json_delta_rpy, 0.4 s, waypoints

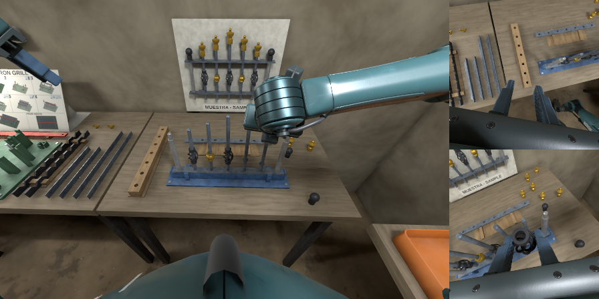R 473 -118 297, 69 -21 -69, -28 -96 1, 35. L 488 375 422, 39 -19 -90, -44 -90 0, 33. Base. Head 0 43. Camera 112 0 563, 73 0 -69, 0 -100 0

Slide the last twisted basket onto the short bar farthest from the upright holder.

{"right": {"position": {"x": 61.9, "y": -16.9, "z": -5.8}, "rotation": {"roll": 0.0, "pitch": 0.0, "yaw": -0.1}, "grip": 0.00}, "left": {"position": {"x": -0.1, "y": 0.0, "z": -0.1}}, "base": {"forward": 0.1, "left": 0.0, "turn_left": 0.0}}
